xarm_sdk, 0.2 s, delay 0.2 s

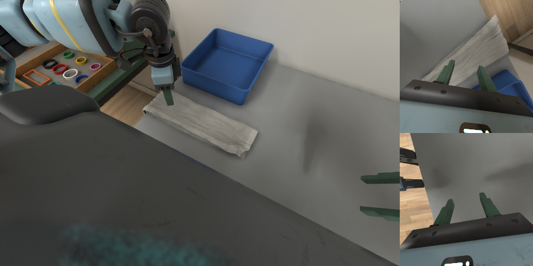R 382 -261 158, 1 36 -93, 100 0 1, 60. L 426 280 147, 3 2 -100, 80 59 3, 53. Base. Head 29 60. Camera 168 32 504, 44 24 -87, 48 -88 0
right.set_servo_cartesian([381.6, -261.0, 157.7, 179.5, -21.1, 90.4])
right.set_gripper_position(466)
left.set_servo_cartesian([426.2, 280.4, 146.6, 178.1, 0.0, 126.5])
left.set_gripper_position(411)
base.move(0.0, 0.0, 0.0)
head.move(28.5, 60.2)

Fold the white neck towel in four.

right.set_servo_cartesian([373.1, -322.9, 162.1, 179.8, -23.8, 90.3])
left.set_servo_cartesian([436.4, 230.0, 149.3, 177.8, 0.5, 138.1])
base.move(-0.2, 0.0, 0.0)
head.move(28.4, 60.2)
